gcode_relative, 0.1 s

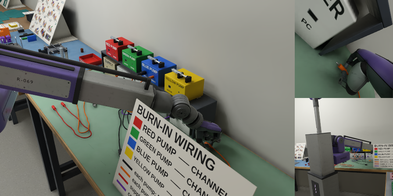R 827 -91 807, 11 -30 -95, 94 33 1, 0, tips 17 38 104, 19 59 104, 7 33 70, -8 28 64, -17 31 56. Base. Camera 443 -879 1530, 16 84 -51, 98 -19 -1

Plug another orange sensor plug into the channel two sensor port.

G91 G1 X-12.5 Y-0.7 Z0.2 A0.0 B0.0 C-1.6 S0.2
